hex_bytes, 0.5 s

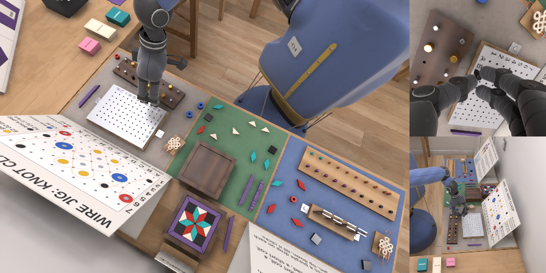R -127 556 328, -17 97 -18, -12 -20 -97, 0, tips 0 -12 176, 15 12 179, -15 8 177. Base. Camera 634, 6 94 34, 100 -6 0

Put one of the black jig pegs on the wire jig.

8219B494A80D7F87E3FFF8008008008008008008008008008007FE7FD
